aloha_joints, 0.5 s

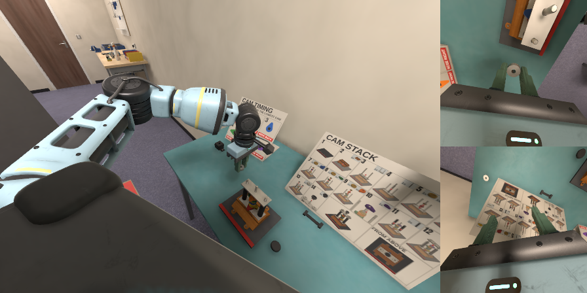R joints 121 58 -99 98 -77 99 -150, 445 -345 319, -1 0 -100, -18 98 0, 70. L joints 109 31 -107 97 97 -77 131, 467 143 174, 0 -1 -100, -92 39 -1, 26. Torso joints 512. Base. Camera 95 39 596, 68 35 -65, 46 -89 0
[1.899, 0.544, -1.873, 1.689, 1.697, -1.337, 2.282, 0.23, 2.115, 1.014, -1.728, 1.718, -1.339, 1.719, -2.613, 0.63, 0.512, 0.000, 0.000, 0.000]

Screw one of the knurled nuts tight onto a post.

[1.953, 0.403, -1.810, 1.868, 1.736, -1.359, 2.629, 0.17, 2.116, 1.013, -1.728, 1.719, -1.339, 1.720, -2.612, 0.63, 0.512, 0.000, 0.000, 0.000]
